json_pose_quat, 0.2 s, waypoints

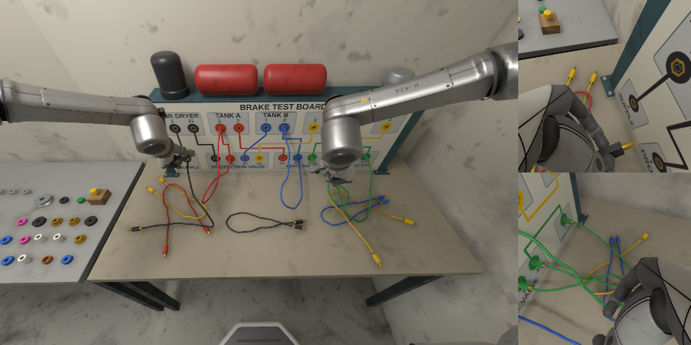R 555 -199 243, 43 35 -83, 0 -92 -39, 12, tips 16 31 123, 18 71 124, 7 47 80, -11 44 71. L 667 247 213, 52 -52 -67, -9 -82 57, 1, tips 18 -39 122, 19 -62 123, 7 -49 67, -11 -46 60. Base. Head -1 47. Camera 136 0 703, 68 -1 -73, -1 -100 0
{"right": {"position": [0.555, -0.199, 0.243], "rotation": [0.195, -0.955, 0.044, -0.218], "gripper": 0.012, "thumb": [0.016, 0.031, 0.123], "index": [0.018, 0.071, 0.124], "middle": [0.007, 0.047, 0.080], "ring": [-0.011, 0.044, 0.071]}, "left": {"position": [0.667, 0.247, 0.213], "rotation": [0.298, 0.914, 0.040, 0.272], "gripper": 0.001, "thumb": [0.018, -0.039, 0.122], "index": [0.019, -0.062, 0.123], "middle": [0.007, -0.049, 0.067], "ring": [-0.011, -0.046, 0.060]}, "base": [0.000, 0.000, 0.000], "head": [-0.011, 0.821]}

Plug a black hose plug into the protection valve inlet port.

{"right": {"rotation": [0.200, -0.954, 0.039, -0.222], "thumb": [0.017, 0.031, 0.123], "ring": [-0.011, 0.043, 0.071]}, "left": {"position": [0.733, 0.189, 0.101], "rotation": [0.331, 0.928, 0.093, 0.142], "gripper": 0.000, "thumb": [0.024, -0.070, 0.105], "index": [0.026, -0.035, 0.104], "ring": [-0.011, -0.047, 0.060]}, "base": [0.001, 0.000, 0.000]}
